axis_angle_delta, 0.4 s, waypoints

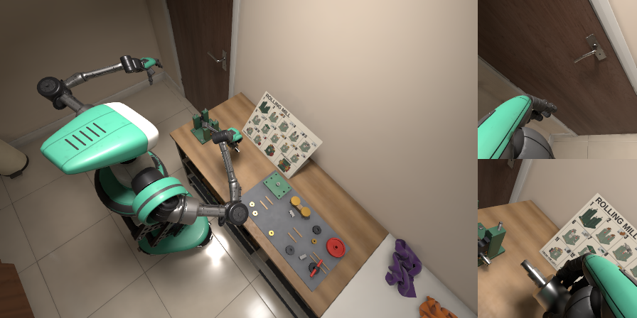R 467 -76 182, -1 4 -100, 97 26 0, 37, tips 14 22 125, 21 76 125, 4 72 126, -13 69 122, -27 70 109. L 385 485 258, 18 11 -98, -85 -48 -21, 96, tips 15 12 123, 21 -106 124, 4 -106 125, -13 -107 122, -28 -104 102. Base. Camera 46 -538 1187, 35 31 -88, 76 -64 7

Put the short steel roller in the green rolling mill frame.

right position: 0.2 8.8 0.3; rotation: 0.78 -0.62 -0.09 0.7; gripper: 2.2; thumb: 0.2 3.1 -1.0; index: 0.0 -1.5 -0.3; middle: 0.0 -1.2 -0.4; ring: 0.0 -0.6 -0.2; little: 0.0 0.0 0.0
left position: -0.1 0.0 0.0; rotation: -0.62 -0.75 -0.23 0.1
base: 0.0 0.0 0.0
